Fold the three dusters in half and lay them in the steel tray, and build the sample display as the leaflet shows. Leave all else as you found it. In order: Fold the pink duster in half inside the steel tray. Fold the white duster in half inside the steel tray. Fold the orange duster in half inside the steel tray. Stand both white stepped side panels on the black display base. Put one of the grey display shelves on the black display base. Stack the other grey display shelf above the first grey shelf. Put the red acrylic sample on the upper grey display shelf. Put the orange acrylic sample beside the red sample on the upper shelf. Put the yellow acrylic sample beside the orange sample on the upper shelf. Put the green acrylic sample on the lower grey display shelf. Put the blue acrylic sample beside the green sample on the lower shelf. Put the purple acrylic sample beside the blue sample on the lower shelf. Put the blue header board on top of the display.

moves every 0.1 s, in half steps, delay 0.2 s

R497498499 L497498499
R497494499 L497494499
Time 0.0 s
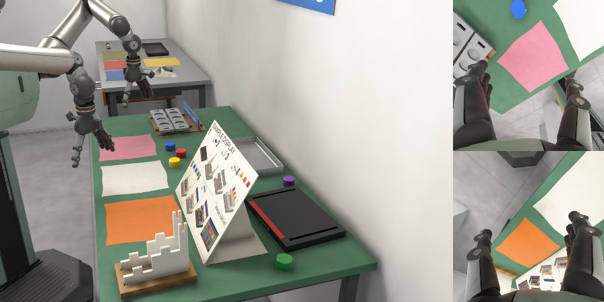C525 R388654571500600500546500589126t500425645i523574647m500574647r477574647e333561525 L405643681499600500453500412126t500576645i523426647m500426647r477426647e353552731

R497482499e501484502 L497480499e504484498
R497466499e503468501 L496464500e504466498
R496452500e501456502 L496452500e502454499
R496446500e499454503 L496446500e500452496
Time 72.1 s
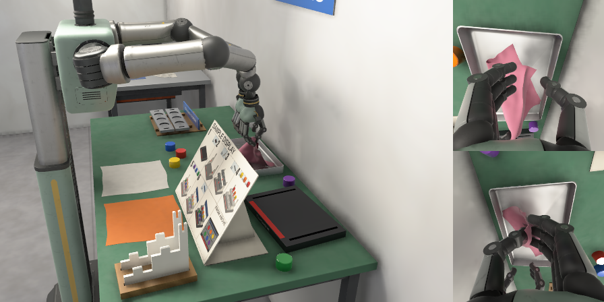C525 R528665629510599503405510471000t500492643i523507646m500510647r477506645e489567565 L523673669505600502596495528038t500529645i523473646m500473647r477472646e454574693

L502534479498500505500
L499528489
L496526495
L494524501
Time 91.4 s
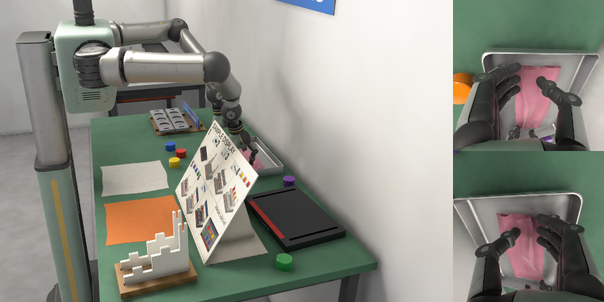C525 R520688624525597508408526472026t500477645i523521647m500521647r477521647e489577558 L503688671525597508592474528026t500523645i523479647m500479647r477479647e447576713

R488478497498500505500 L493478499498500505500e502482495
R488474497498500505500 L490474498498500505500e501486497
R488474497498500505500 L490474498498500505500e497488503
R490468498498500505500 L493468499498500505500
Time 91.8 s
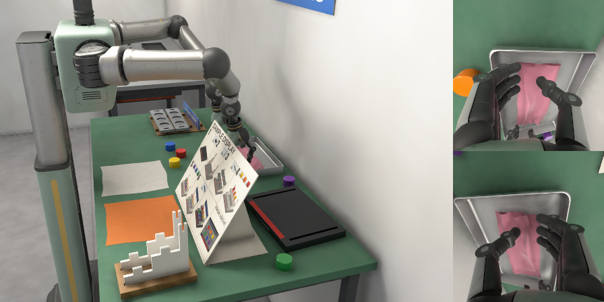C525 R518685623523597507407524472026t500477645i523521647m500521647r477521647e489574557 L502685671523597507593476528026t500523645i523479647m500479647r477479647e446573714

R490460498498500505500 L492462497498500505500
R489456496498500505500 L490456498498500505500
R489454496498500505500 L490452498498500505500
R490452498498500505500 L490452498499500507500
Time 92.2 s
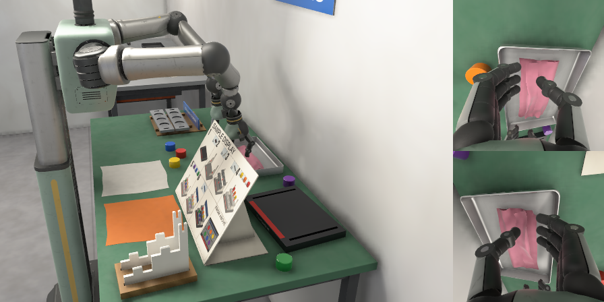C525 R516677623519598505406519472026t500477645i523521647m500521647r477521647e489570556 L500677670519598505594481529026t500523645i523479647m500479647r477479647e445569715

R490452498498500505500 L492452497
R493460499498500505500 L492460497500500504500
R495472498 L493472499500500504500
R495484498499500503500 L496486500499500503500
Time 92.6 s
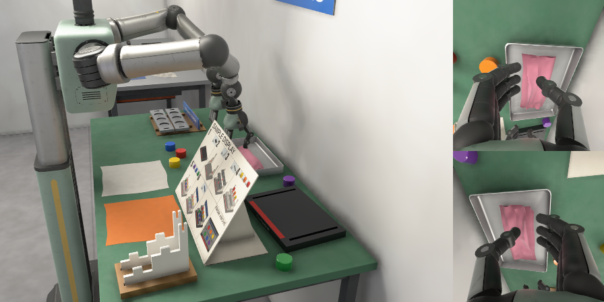C525 R514668622515599504405516471026t500477645i523521647m500521647r477521647e488564555 L498667669515599504595484529026t500523645i523479647m500479647r477479647e444563716

hold
hold
hold
R504506505 L504506500
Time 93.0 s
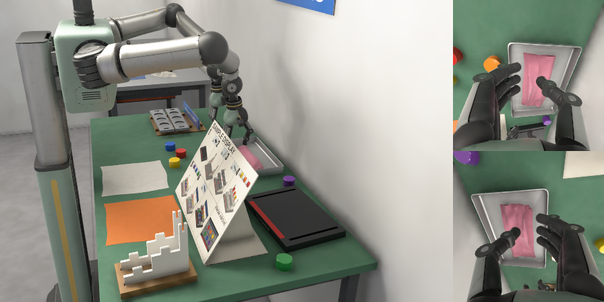C525 R513665622513599504405514471026t500477645i523521647m500521647r477521647e488562554 L498665669513599504595486529026t500523645i523479647m500479647r477479647e443561716

R513516509 L513514499
R523528516 L523526498
R529534520 L529534500
R530536522 L530538499
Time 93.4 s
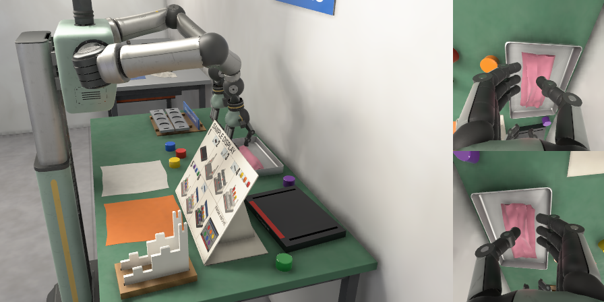C525 R516667623513599504405514471026t500477645i523521647m500521647r477521647e488564556 L500667669513599504595486529026t500523645i523479647m500479647r477479647e444562715

R529534520 L530536497
R529534520 L531534497
R529534520 L530534497
R529536520e498526545 L530536497
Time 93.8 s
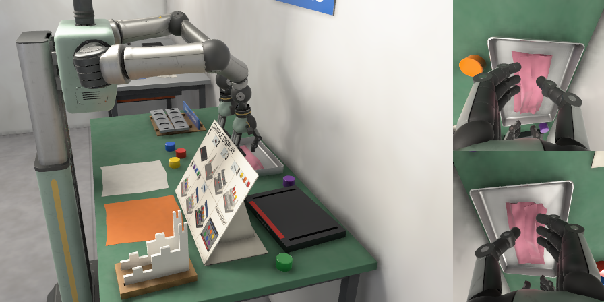C525 R523676628513599504405513471026t500477645i523521647m500521647r477521647e489569563 L507675669513599504595487529026t500523645i523479647m500479647r477479647e448568710

R526532519 L526534499
R517528514 L517530499
R505524506 L508524498
R500520500 L500520500
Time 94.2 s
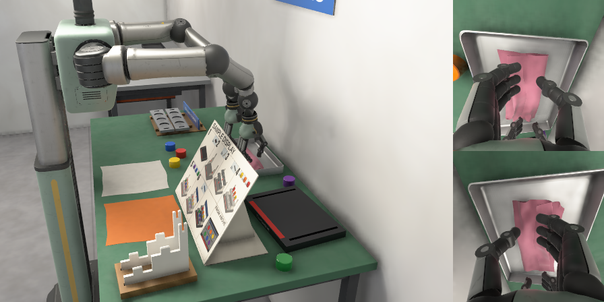C525 R528683632513599504405513471026t500477645i523521647m500521647r477521647e489575571 L513683669513599504595487529026t500523645i523479647m500479647r477479647e451575704

R497518499 L497518499
R497514499 L497516499
R498514501 L497514499e503506488
R498510501 L498510501e506504489
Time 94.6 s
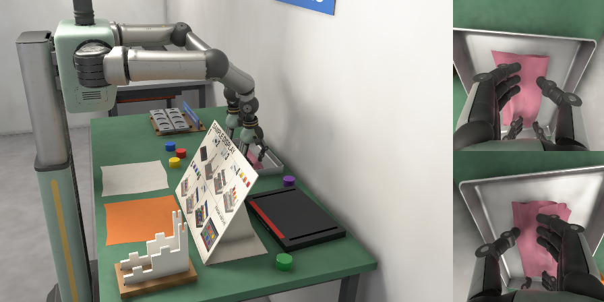C525 R530688633513599504405514471026t500477645i523521647m500521647r477521647e489579574 L515688668513599504595486529026t500523645i523479647m500479647r477479647e451578702

R497506499 L498506501e505506491
R497504499 L496506500e503514497
R497506499 L496506500e502510495
L498504501e503506492
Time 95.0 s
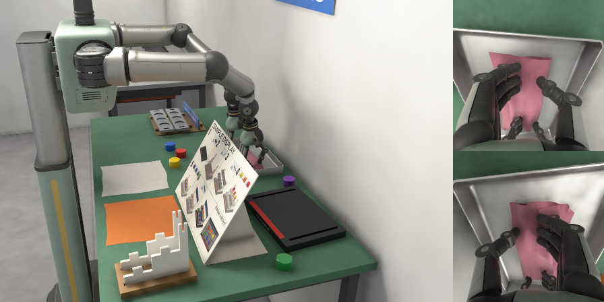C525 R530691633513599504405514471026t500477645i523521647m500521647r477521647e488580574 L515691669513599504595486529026t500523645i523479647m500479647r477479647e452579701

R497502499 L500502500e499506494
hold
hold
hold
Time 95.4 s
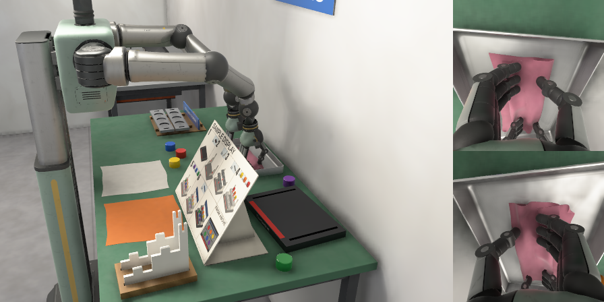C525 R530691633513599504405514471026t500477645i523521646m500521646r477521646e488581575 L515692668513599504595486529026t500523645i523479647m500479647r477479647e452580701

hold
R497502499
R495502498r500501501 L493498499i500499500
R489502496m500501501 L489498496
R487502495i500501501 L488500497
R485502496m500502501 L488500497
R485502496i500502501r500503501 L488498497
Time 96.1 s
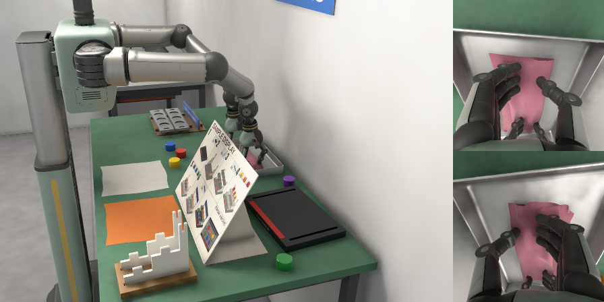C525 R529691633513599504405514471025t500477645i523520646m500520646r477520646e488581574 L514692668513599504595486529026t500523645i523479646m500479647r477479647e452580701

R487502495m500503501 L488500497
R487502495 L488500497
R485502496i500503501r500503501 L488500497
R485502496m500503501r500504501 L488500497
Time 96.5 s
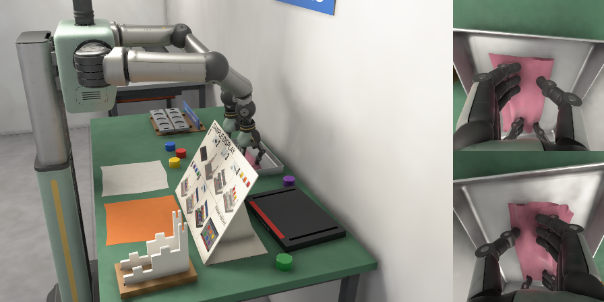C525 R527691632513599504405514472025t500477645i523520646m500520646r477520646e489580572 L512692668513599504595486529026t500523645i523479646m500479647r477479647e451580702

R487502495m500504501 L488500497
R487502495 L488500497
R488502497i500503501 L488500497i500499501
R490502498 Lm500499500
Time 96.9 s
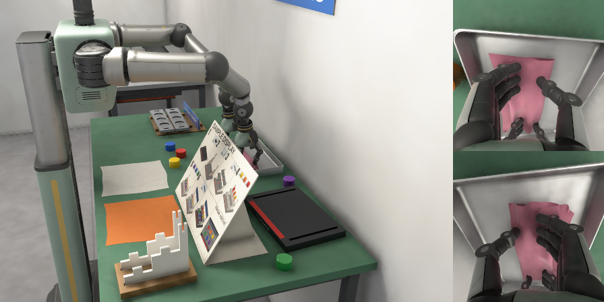C525 R524691631513599504405514472026t500477645i523521647m500521647r477521647e489580571 L509692667513599504595486529025t500523645i523479646m500479647r477479647e451580703

Lr500499500
Ri500503500
hold
Rt500499500i500504500m500504500r500504500 Lt500502500i500497500m500497500r500498500
R497498499t500498500i500504500m500505500r500505500 L498496501t500505500i500493500m500494500r500494500
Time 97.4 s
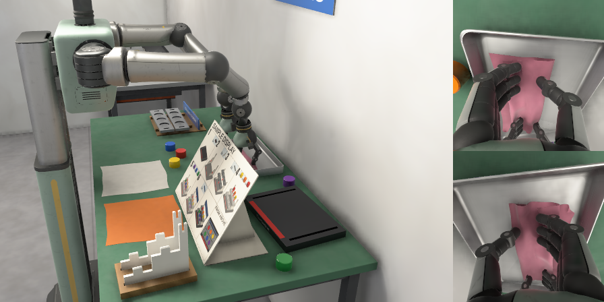C525 R523691631513599504405514472027t500477645i523522647m500522647r477522647e489580570 L508692666513599504595486529026t500523645i523479647m500479647r477479647e451579704

R497494499 L499490503501500502500i500492500m500493500r500493500
R497488499499500503500 L499484503499500503500i500493500m500496500r500496500
R499482498500500504500i500499500m500499500r500499500 L501480502497500503500i500499500m500499500r500499500
R502482495499500507500i500498500m500498500r500498500 L501482506498500505500m500501500r500501500
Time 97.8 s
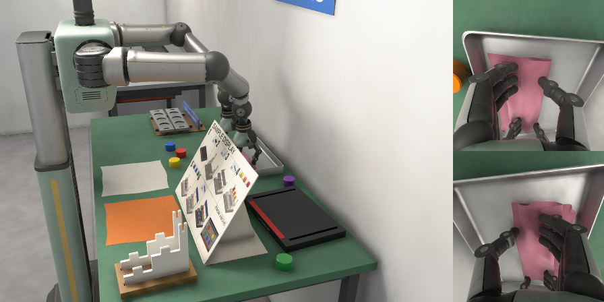C525 R523691631513599504405514471032t500476645i523525647m500525647r477525647e489580570 L508691667513599504595487529033t500526645i523474647m500474647r477474647e451579704

R507488490497500508500m500497500r500497500 L502484510497500508500i500502500
R511494486496500511500 L507492516497500512500
R514498483495500513500i500499500 L510498522496500515500i500501500
R514502483496500515500 L508502523496500515500
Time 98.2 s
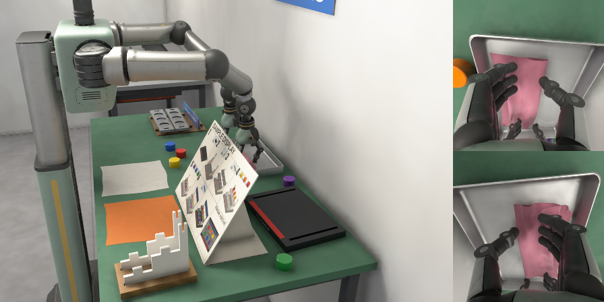C525 R524688629507600502405507471031t500475645i523524647m500524647r477524647e489578570 L509687668507600502595493529036t500527645i523473647m500474647r477474647e451577704

R510502484497500512500 L506504519497500512500
R504504489497500508500 L501506511
R500508496 L497508503499500503500
R497508499 L496510502
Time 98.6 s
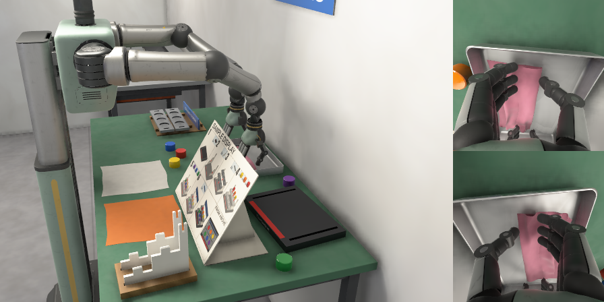C525 R527688626497600500404497471030t500475645i523523647m500523647r477523647e488580574 L511689673497600499596503529036t500527645i523474647m500474647r477474647e452579700

R497508499 L498512501
R497508499 L498510501
R497508499 L497508499
R497508499 L497508499
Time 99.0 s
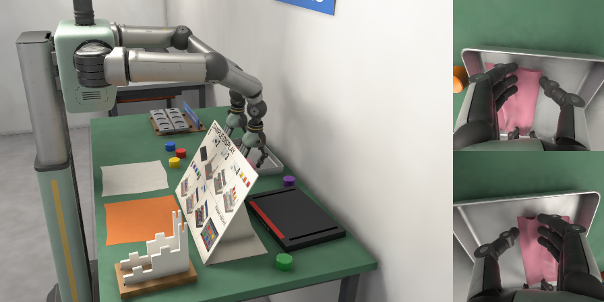C525 R527690626496600499404496471030t500475645i523523647m500523647r477523647e488581576 L511691673496600499596504529036t500527645i523474647m500474647r477474647e452581699

R497508499 L496508500
R496506500 L496506500
R496508500
L498504501
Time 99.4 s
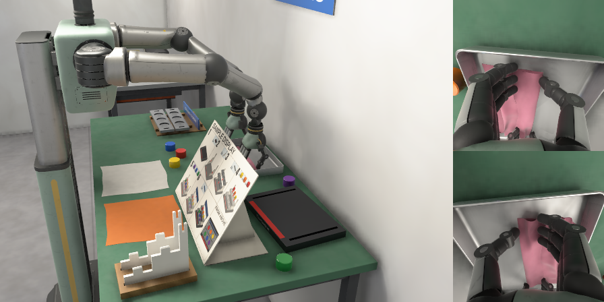C525 R528692626497600499404497471029t500476645i523523647m500523647r477523647e488582576 L511693673497600499596503529036t500528645i523474647m500474647r477474647e453583698

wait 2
Rt500500501i500498500m500498500r500498500 Lt500499500i500502500m500502500r500502500
Rt500504500i500495500m500495500r500495500 Lt500496500i500505500m500505500r500505500
Rm500495500r500495500 Lt500492500i500508500m500509500r500509500
Rt500504500i500495500m500495500r500495500 Lt500489500i500510500m500511500r500511500
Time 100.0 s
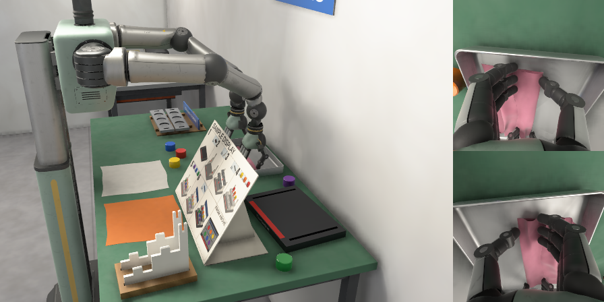C525 R528692626497600499404497472029t500476645i523523647m500523647r477523647e488583576 L511693673497600499596503529035t500527644i523474647m500474647r477474647e453583698

Rt500504500i500495500m500495500r500495500 Lt500490500i500505500m500505500r500505500
Rt500504500i500495500m500495500r500495500 Lt500496500i500505500m500505500r500505500
Rt500504500 Lt500496500i500504500m500503500r500503500
Rt500504500 Lt500493498i500505499m500504499r500505499
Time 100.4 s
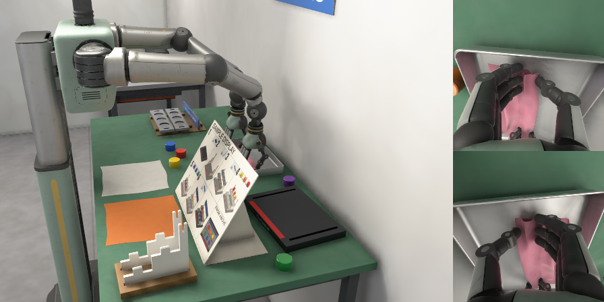C525 R528692626497600499404497471020t500479644i523517647m500517647r477517647e488583576 L511693673497600499596503529017t500519645i523483647m500483646r477484647e453583698

Lt500485494i500508497m500508498r500509497
Rt500499500 Lt500481491i500510496m500510496r500511496
Rt500507498i500495499m500496499r500495499 Lt500487494m500508497r500508497
Rt500515494i500491497m500492497r500492497 Lt500495499i500503500m500505499r500503500
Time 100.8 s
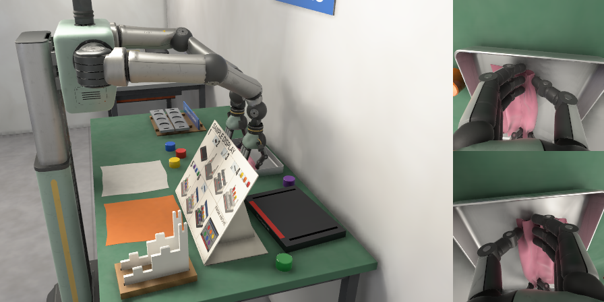C525 R528692626497600499404497471014t500482644i523514647m500514646r477514646e488583576 L511693673497600499596504529010t500514644i523487646m500487646r477487646e453583698

Rt500518492i500490496m500490496r500490496 Lt500499500i500499501m500504499r500499501
Rt500513495m500493498r500493498 Lt500501501i500497502m500503500r500497502
Rt500506498i500498500m500495499r500497500 Lt500502502i500497502
Rt500503499i500501501m500497500r500501501 Lt500504502i500497501m500502500r500497501
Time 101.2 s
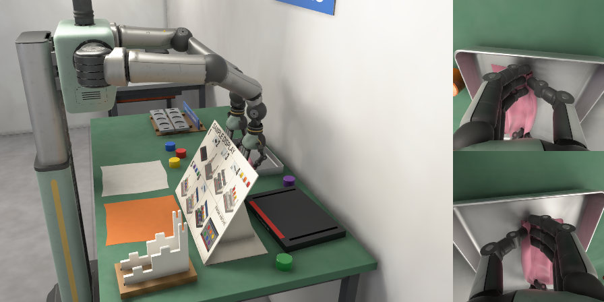C525 R527693626497600499404497471000t500491641i523507644m500509644r477507644e488583576 L511693673497600499596504529000t500506641i523495644m500489645r477494644e453583698

Rt500501500i500502502m500497500r500502501 Lt500504502i500497501r500498501
Rt500499501i500502501m500498500r500502501 Lt500504502m500501501
Rt500498502i500503502m500499501r500503502 Lm500500501
Rt500497501
Rt500500501i500501501m500498501r500501501 Lt500499500i500501500m500502500r500501500
Rt500501500i500499500m500498500 Lt500497499
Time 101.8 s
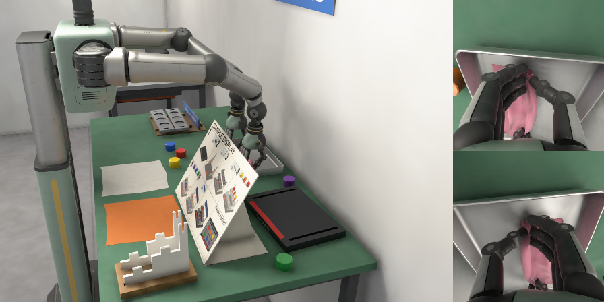C525 R527692626497600499404496471001t500490643i523507645m500509645r477506645e488583577 L511693673497600499596504529003t500511643i523490646m500490646r477491646e453583698

Li500502500r500502500
Rt500502500m500498500r500499500 Lt500497499m500502499
hold
Lt500497499m500503499
Ri500499500m500497500
R497504497t500502499 L497500499
R497502497 L497498499
R497496497r500499500 L496492500
R497490497501500497500 L496486500501500497500i500501499
R495482498m500497499 L496482500
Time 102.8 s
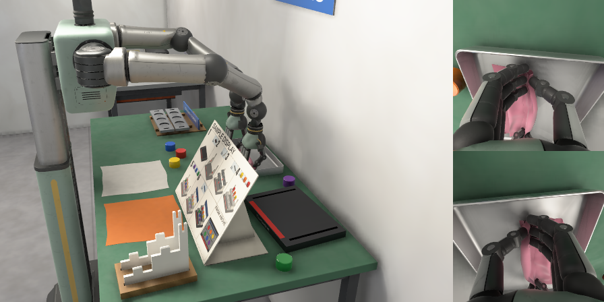C525 R527692626497600499404496471001t500490643i523506645m500508646r477506645e488583576 L511693673496600499596504529002t500510643i523492646m500490646r477493646e453583698

R493476499501500497500 L494478501501500497500i500501500
R495476498501500497500 L493476499501500497500
R495476498501500497500 L495474498501500497500
R493474499 L495474498r500501500
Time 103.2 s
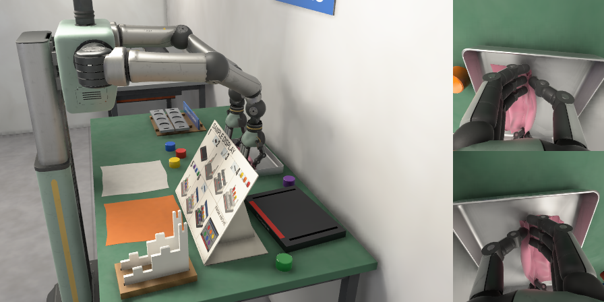C525 R527690626498600500404498471000t500490643i523505645m500508646r477505645e488580574 L511690673498600499596502529001t500509643i523493645m500490646r477493646e452580700

R492470497499500498500 L493470499499500498500
R491464495 L490464498
R488460497 L486460498
R485456496 L486456498
